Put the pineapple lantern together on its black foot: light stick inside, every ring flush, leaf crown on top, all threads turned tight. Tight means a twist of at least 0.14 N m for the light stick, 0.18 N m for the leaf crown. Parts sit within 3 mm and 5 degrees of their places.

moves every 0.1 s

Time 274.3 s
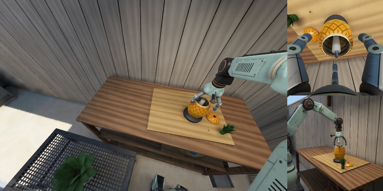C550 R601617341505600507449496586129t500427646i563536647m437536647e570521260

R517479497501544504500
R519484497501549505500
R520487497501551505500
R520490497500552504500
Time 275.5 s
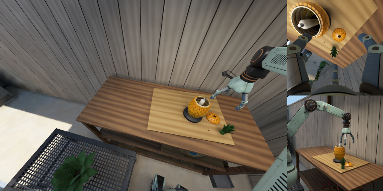C550 R626608336502600503598499481130t500427646i563536647m437536647e580525262

R518528497499548502500
R516540497499543501500
R513549497500537501500
R510552498500529500500
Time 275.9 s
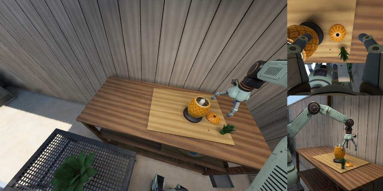C550 R633625334500600501567500426130t500427646i563536647m437536647e586531266

R508552499500522500500
R506549499500516500500
R504543499500511500500
R502530499500506500500
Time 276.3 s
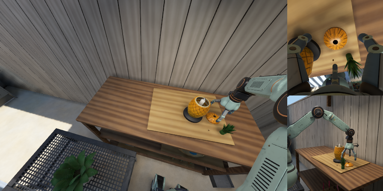C550 R636646334500600500545500411130t500427646i563536647m437536647e591539272

R501518500
R500508500
hold
R500500500
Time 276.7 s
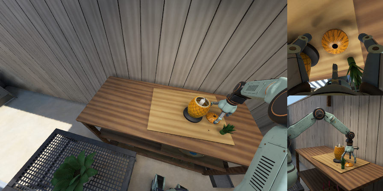C550 R636651334500600500543500410130t500427646i563536647m437536647e592541274

hold
hold
R499504500t500511500i491495499m509495499
R499508499t500504501i496498501m504498501
R499514499499500500500t500503500i498499500m502499500
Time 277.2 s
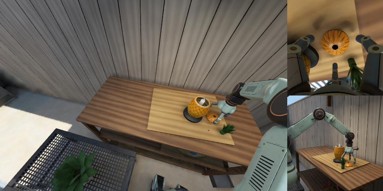C550 R636653334500600500544500410118t500433647i558534647m442533647e592542274

R499518499t500500499i497498500m504498500
R499520499t500501499i498498499m502499499
R500517499t500503500i498498499m503499499
R500511500t500504501i498499500m502499500
